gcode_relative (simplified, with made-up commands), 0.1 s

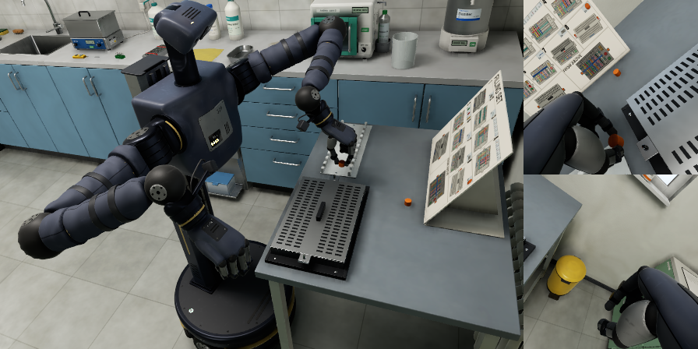R 460 -402 1082, 0 0 -100, 100 0 0, 5, tips 15 33 124, 16 61 125, 6 44 74, -10 40 66, -21 39 59. L 459 145 965, 0 1 -100, -99 -12 0, 6, tips 15 -31 124, 16 -59 126, 7 -45 64, -10 -42 58, -21 -41 52. Base. Camera 834 -765 1707, -48 63 -61, 85 52 -13

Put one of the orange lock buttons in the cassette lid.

T1 G91 G1 X0.0 Y0.0 Z0.0 A0.0 B0.0 C0.0 S4.9
T2 G91 G1 X-2.9 Y-8.0 Z-3.6 A0.2 B-0.3 C0.3 S0.0
